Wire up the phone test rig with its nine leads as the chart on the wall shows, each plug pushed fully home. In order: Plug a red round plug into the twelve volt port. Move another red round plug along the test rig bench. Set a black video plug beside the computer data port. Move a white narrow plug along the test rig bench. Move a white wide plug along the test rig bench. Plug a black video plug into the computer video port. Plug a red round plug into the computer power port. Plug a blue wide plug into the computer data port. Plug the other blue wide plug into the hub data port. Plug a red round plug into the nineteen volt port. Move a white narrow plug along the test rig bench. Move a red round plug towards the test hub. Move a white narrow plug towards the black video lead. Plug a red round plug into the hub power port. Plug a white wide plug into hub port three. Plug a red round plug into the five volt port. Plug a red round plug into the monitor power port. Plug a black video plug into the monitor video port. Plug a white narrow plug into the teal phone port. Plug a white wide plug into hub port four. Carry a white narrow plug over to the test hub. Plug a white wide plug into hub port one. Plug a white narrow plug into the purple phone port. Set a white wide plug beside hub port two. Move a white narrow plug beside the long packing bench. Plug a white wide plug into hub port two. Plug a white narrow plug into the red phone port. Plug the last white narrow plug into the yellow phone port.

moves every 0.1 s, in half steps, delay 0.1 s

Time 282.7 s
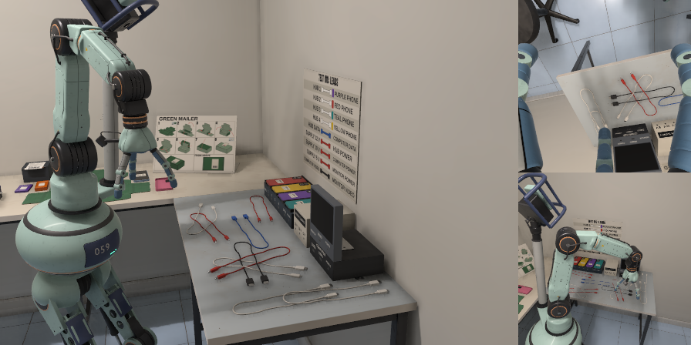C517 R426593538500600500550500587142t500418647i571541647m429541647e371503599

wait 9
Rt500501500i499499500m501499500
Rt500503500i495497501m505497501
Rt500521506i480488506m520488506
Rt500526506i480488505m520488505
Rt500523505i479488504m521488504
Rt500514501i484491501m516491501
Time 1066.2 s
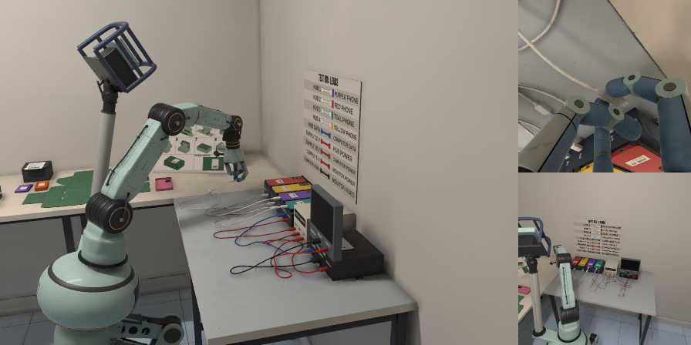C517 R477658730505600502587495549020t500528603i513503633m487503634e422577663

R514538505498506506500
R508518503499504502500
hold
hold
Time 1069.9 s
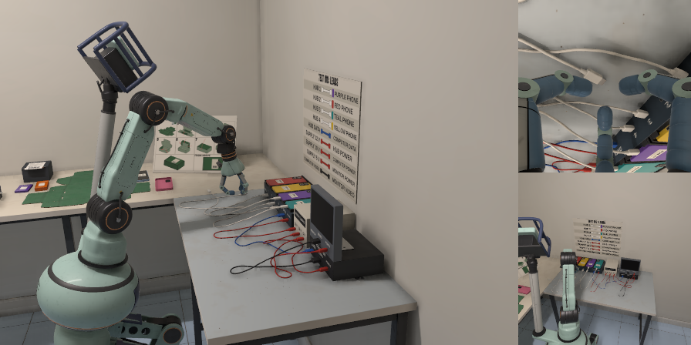C517 R480659694523597504596477513032t500477632i521513633m479513633e408560637

R499500477
R500500493
hold
hold
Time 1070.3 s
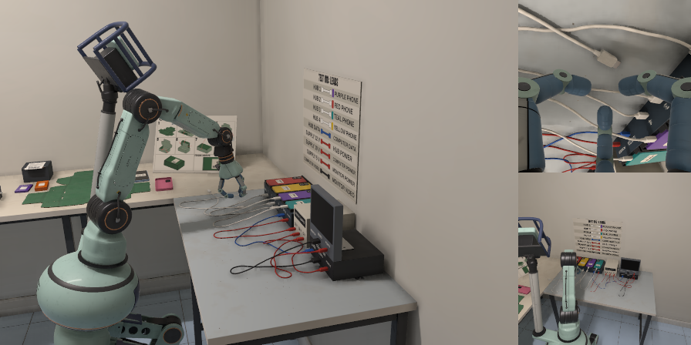C517 R480659689524597503596475511033t500476633i521512633m479512633e407560636

Rt500508502
Rt500509506
Rt500515499
Rt500520490
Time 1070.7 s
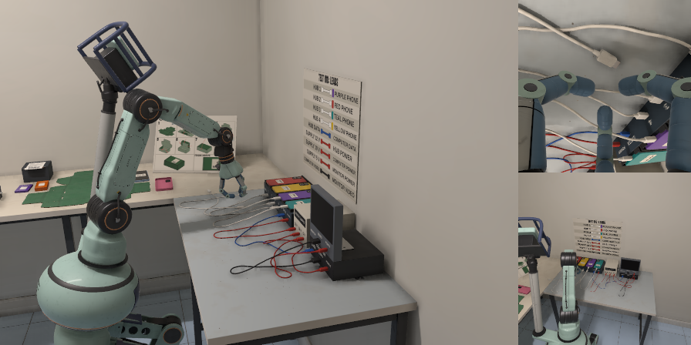C517 R480659689524597503596476511028t500483637i521512633m479512633e407560636

Rt500520489
Rt500519487
Rt500517485
Rt500516484
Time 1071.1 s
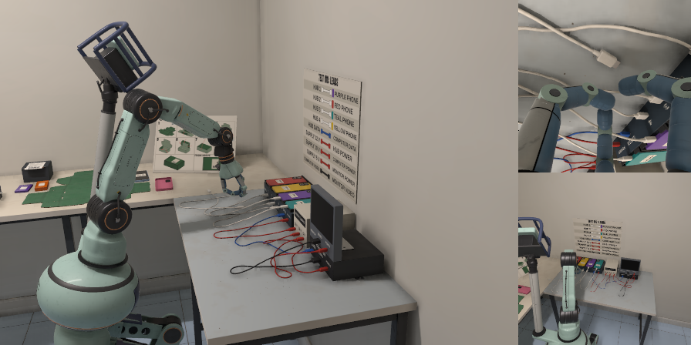C517 R480659689524597503596476511022t500509622i521512633m479512633e407560636

Rt500514484
Rt500511486
hold
Rt500503496
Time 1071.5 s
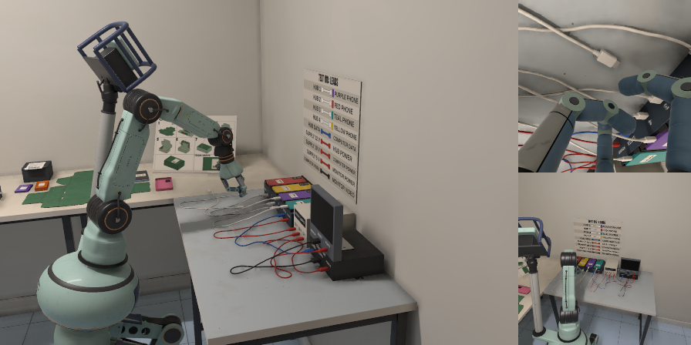C517 R480659689524597503596476511034t500526603i521512633m479512633e407560636

R500502500500502500500
R498510503
R497520508500504500500t500501501
R495532514500508500500t500501502
